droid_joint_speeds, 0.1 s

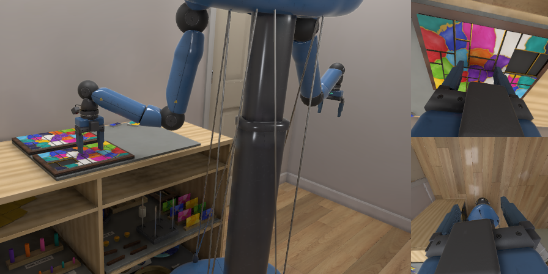R joints 52 30 84 0 -114 0, 403 -624 131, 0 0 -100, -78 -62 0, 94. L joints 77 3 109 0 -112 131, 162 572 53, 0 0 -100, -46 89 0, 70. Torso joints 727. Base. Camera -1180 497 532, 92 -26 -30, -25 -97 6

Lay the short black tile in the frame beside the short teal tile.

[0.00, 0.00, -0.01, 0.00, 0.00, 0.00, 0.00, -0.52, 0.06, 0.01, 0.00, -0.05, -0.01, 0.59, 0.000, 0.000, 0.000, 0.00]
